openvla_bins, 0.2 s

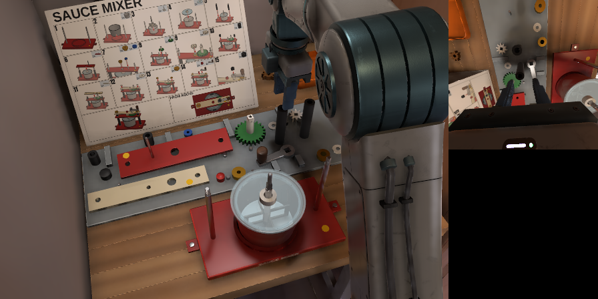R 118 -107 812, 4 64 77, 27 73 -63, 38. Camera 1599, -4 -64 -77

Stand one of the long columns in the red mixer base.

129 127 136 128 128 128 87
